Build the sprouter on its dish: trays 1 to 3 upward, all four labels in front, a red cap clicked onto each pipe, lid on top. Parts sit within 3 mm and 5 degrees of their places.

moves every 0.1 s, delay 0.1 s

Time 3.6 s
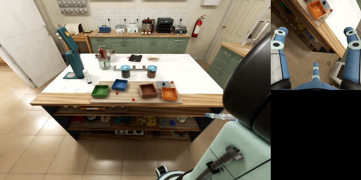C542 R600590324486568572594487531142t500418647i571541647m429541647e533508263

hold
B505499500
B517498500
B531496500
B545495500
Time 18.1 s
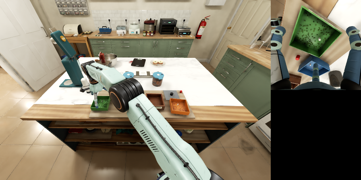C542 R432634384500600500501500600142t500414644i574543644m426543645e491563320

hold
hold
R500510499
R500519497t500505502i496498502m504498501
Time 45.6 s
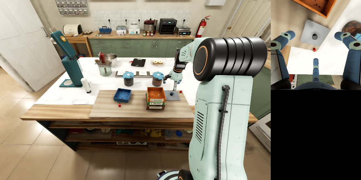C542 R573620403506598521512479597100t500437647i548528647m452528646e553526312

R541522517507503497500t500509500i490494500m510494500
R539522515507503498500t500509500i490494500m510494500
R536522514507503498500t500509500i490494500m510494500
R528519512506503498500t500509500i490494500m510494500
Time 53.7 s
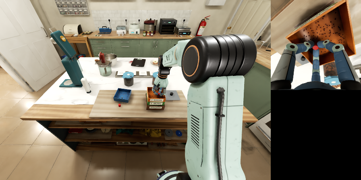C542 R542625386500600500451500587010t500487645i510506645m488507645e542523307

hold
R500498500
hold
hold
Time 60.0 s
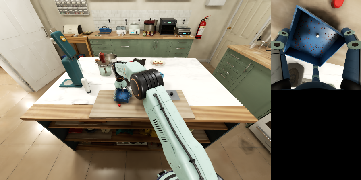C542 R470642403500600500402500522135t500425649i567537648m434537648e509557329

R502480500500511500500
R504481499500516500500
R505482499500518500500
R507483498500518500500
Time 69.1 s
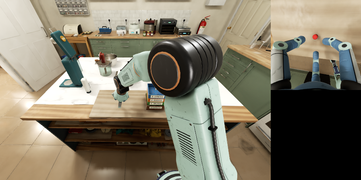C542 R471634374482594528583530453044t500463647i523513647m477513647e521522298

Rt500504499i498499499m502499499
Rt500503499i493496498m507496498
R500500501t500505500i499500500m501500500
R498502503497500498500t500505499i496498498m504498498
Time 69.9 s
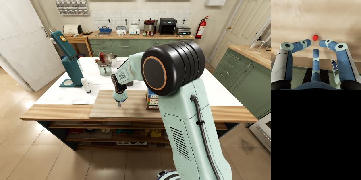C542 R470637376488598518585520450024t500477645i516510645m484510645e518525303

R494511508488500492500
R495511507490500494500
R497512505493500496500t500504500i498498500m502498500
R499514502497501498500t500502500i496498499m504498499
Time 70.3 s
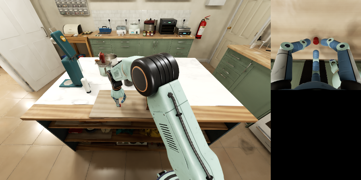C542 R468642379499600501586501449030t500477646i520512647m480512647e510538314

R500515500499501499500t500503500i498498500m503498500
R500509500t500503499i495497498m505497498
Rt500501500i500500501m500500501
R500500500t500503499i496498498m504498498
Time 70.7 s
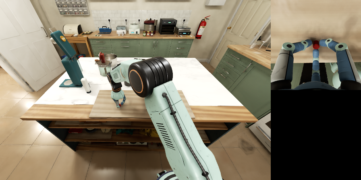C542 R468646379500600500585500448021t500480646i516509646m484509646e509540316

Rt500503501i498499501m502499501
Ri497498501m503498501
Rt500503501i498499501m502499501
Rt500505500i496498500m504498500
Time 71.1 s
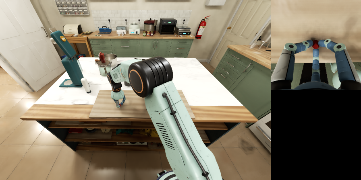C542 R468647379500600500585500448017t500483647i514508647m486508647e509540316

Rt500501500i499499500m501499500
Rt500504498i494496497m506496497
R500501500t500507495i489493493m511493493
Rt500511494i485492491m515492491
Rm513493492
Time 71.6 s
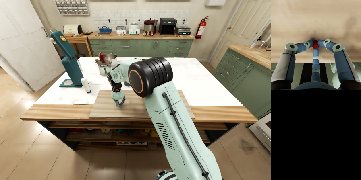C542 R468647379500600500585500448013t500484646i512507646m488507646e509540316

Ri487493493
hold
hold
R501486500
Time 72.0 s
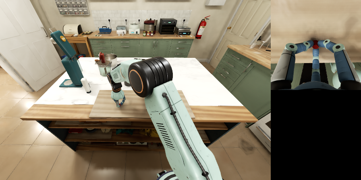C542 R468647379500600500585500448012t500485646i512507646m488507646e509540316

R504471501
R512460502
R520457504
R528458505
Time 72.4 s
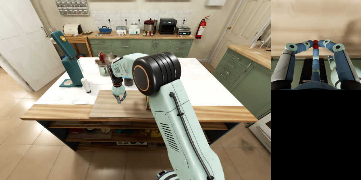C542 R473631380500600500585500448012t500485646i512507646m488507646e514533311

R533460506
R538464507
R542468508
R544474508
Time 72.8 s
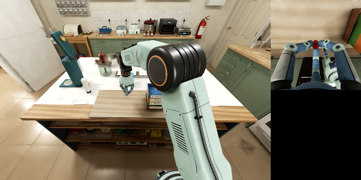C542 R489615383500600500585500448012t500485646i512507646m488507646e524526307

R547477509
R548482509
R550486509
R552490510
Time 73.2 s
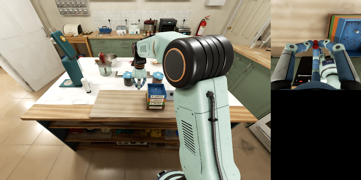C542 R510606387500600500585500448012t500485646i512507646m488507646e532522304

R550495510
R545498509
R540500508
R529501505
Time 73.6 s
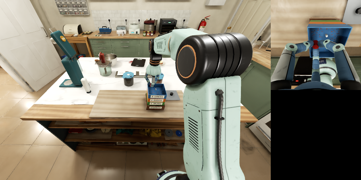C542 R531605390500600500585500448012t500485646i512507646m488507646e539522306

R519501503
R509501502
hold
hold
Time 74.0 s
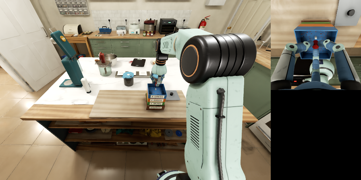C542 R536605391500600500585500448012t500485646i512507646m488507646e540523306

R500500500i487492492m512493493
R500501500
R500507500
R500513500
R500513500
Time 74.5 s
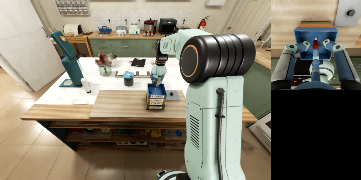C542 R536607391500600500585500448012t500485646i512507646m488507646e540523307

R500511500
R500510499
R500508500
R500507500
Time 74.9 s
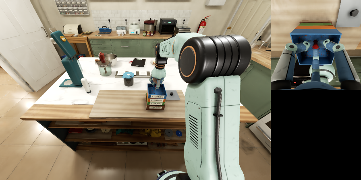C542 R536612391500600500585500448012t500485646i512507646m488507646e540524308

R500507500
R500505500
hold
hold
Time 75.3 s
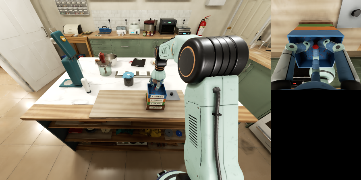C542 R536615391500600500585500448012t500485646i512507646m488507646e540524309

R500501500t500513494i484490490m516491491
R500503500t500522487i473484479m526485480
R500506500t500529480i465479468m534480469
R500507500t500529480
R501510500
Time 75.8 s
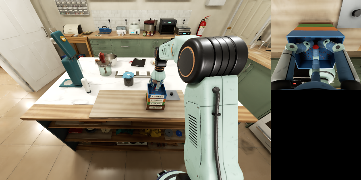C542 R536615391500600500585500448011t500486645i512507645m489506645e540524309

R501513500
R500514500i465480469m534480470
R500514500
hold
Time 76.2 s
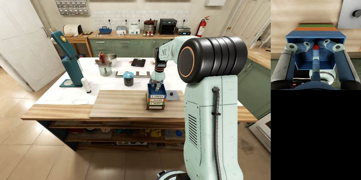C542 R536616392500600501585500448010t500486644i512507645m490507645e540524310

R501514500
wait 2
R501506500
R501499500
R500498500
R500497500
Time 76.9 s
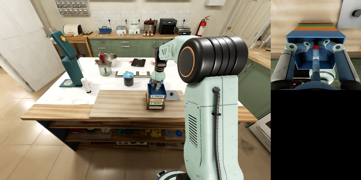C542 R536616391501600500585500448010t500486645i511507645m489507645e540524309

R500497500
hold
Rt500528482m534480468
hold
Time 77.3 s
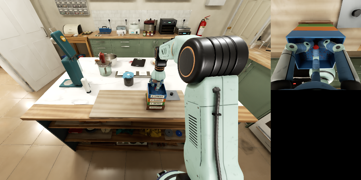C542 R536615391501600500585500448010t500486644i511507645m489507645e540524309

hold
R500501500
R500502500t500522487i472483478m528484478
Rt500508496i490494494m511494494
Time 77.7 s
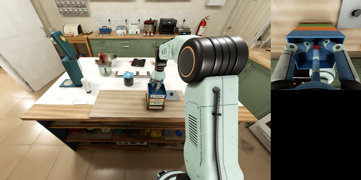C542 R536615391500600500585500448010t500486645i511507645m489507645e540524309

Rt500499500i501500500m499500500
Rt500497500i502502500m497502500
Rt500496500i503502500m497502500
hold
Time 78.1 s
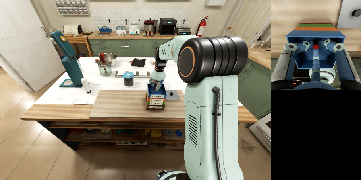C542 R536615391500600500585500448015t500484645i514508646m487508646e540524309

Rt500499500
Rt500499500i503501500m497502500
Rt500498501m496502501
Ri503501501
Rt500498501
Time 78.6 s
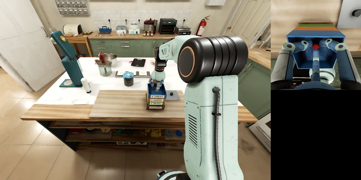C542 R536615391500600500585500448024t500480646i517510646m483510646e540524309

hold
Rm499500500
R500498500t500499500
R500487500
R501474500501500500500
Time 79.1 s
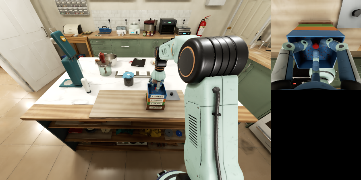C542 R536614391500600500585500448027t500478646i519511647m481511647e540524309

R503465499506500500500
R507463501511500500500
R516474504513500499500
R526489507513500499500t500494500i506503500m494503500
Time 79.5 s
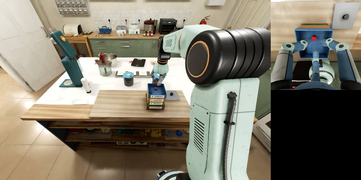C542 R540599393501599514585506448027t500478646i519511647m481511647e541518299

R534508511513499499500
R538522512513499499500
R538532512511500500500
R537536512509500500500
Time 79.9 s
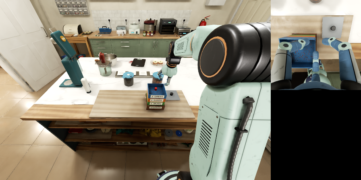C542 R554604397502595530586514451039t500472646i524513647m476513647e544516296

R534538512505500500500
R532539511
R530540511499500500500
R527539510497500500500
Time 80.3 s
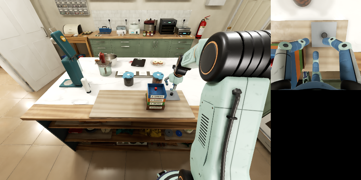C542 R569621402501593535586517452040t500472646i524514647m476514647e550520303

R521533507497500501500
R514523505497500501500
R507512502
hold
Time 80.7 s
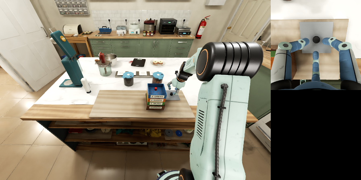C542 R577634405500595531586516451040t500472646i524514647m476514647e555528314

hold
hold
R499511502
R499521503
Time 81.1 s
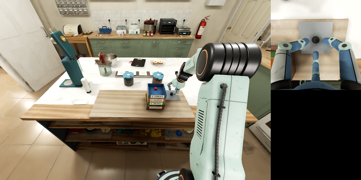C542 R577636406500595531586516451040t500472646i524514647m476514647e556530316

R499524505500500499500
R500520505
R500511504
R500504501
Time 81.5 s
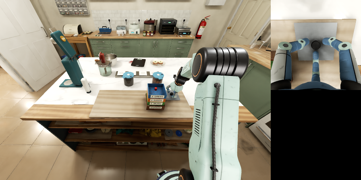C542 R577644407501595531586515451040t500472646i524514647m476514647e557533319

hold
Rt500504500i495498500m504498500
hold
Rt500504500i495498500
Rt500504500i495497500m504498500
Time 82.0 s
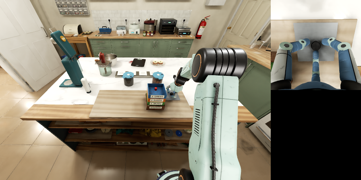C542 R577644407501595531586515451032t500476646i521512647m479512646e557534320

Rt500504500i495497500m504498500
Rt500504500i495497500m504498500
Rt500504500i495497499m504498500
Rt500499500i499499499m501499500
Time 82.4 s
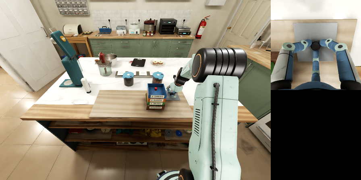C542 R577644407501595531586515451024t500479647i516510647m482510647e557534320

Rt500504498i494496497m505497498
Rt500508496i489493494m510495495
Rt500512495i485492492m514493493
Rm513493493
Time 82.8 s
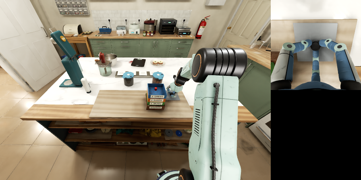C542 R577645407501595531586515451021t500480646i515509646m484509646e557534320

Rt500510496i487492493
Rt500506498i491494496m509495496
hold
R500497500
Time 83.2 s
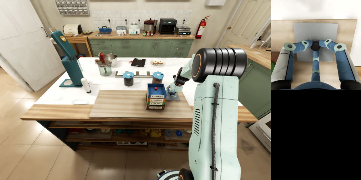C542 R577644407501595531586515451021t500481646i515509646m484509646e557534320

R500486500t500507497
R500472500
R500458500
R499449500t500508497i490493495m510494495
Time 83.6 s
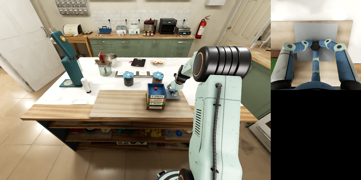C542 R577638407501595531586515451021t500480646i515509647m484509646e556531317

R498447498t500509496i488493494m511493494
R495447497t500510495i487492493m513493493
R487450493
R477455488m513493493
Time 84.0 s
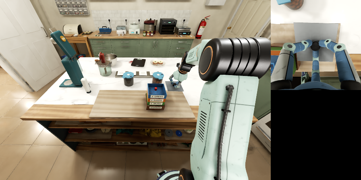C542 R575613406501595531586515451020t500481646i515509647m484509646e552522306

R467465483
R460475478
R456487475
R454496474
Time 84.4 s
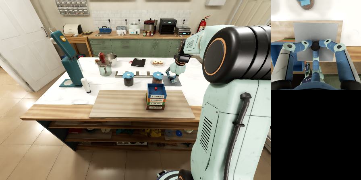C542 R562600400501595531586515451020t500481646i515509647m484509646e547517297

R456503476
R458506477
R466507482
R477506487
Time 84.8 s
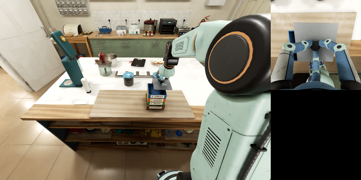C542 R541600388501595531586515451020t500481646i515509647m484509646e541512285

R489504493
R497501498500499500500
hold
hold
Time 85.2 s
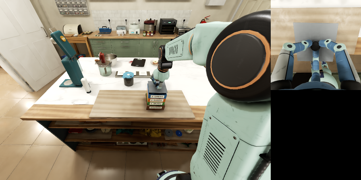C542 R536602385501595531586515451020t500481646i515509647m484509646e541512284

R500505500498500501500
R500510500497500501500
R500510501
R500507500
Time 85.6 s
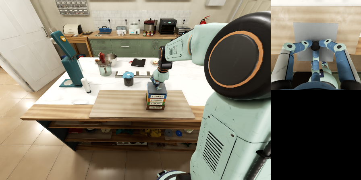C542 R536604385500596529586515451020t500481646i515509647m484509646e541512286

R500505499
R500505500
hold
hold
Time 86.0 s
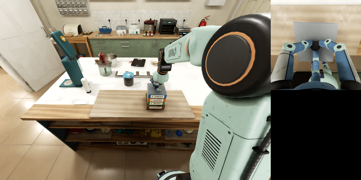C542 R536606385500596529586515451020t500481646i515509646m484509646e541513287

Rt500507497i491493495m509494495
R500500500t500503499i497498499m503498499
Rt500499500i501501500m499501500
Rt500497500i502502500m498502500
hold
Rm499501500
R500498499t500495500i507504500m495503500
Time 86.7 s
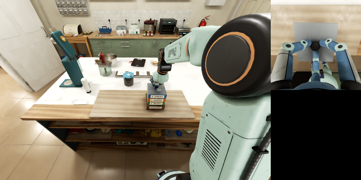C542 R536606385500596529586515451026t500478646i517510647m482510646e541513287

R500488497t500483500i518510500m484509500
R500477493t500479501i521512500m480511501
R501472482
R502474470t500492500i509505500m491505500
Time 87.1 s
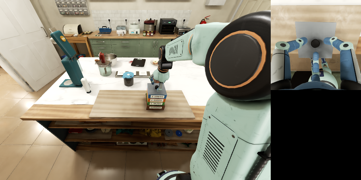C542 R536601384500596529586515451055t500463646i530518647m470517646e541511283

R502475464
R502476466
R501480472
R501486480
